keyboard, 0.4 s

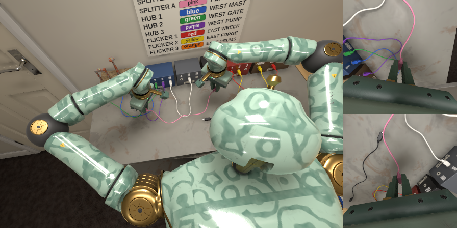R 139 587 469, 11 99 13, -78 1 63, 11. L -171 587 380, -16 99 6, -39 0 -92, 11. Base. Camera 692, -8 86 51, 100 9 0

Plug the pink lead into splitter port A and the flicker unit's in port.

R> d17 r2 w19 q12 x11 L> d39 r2 w33 e15 x11
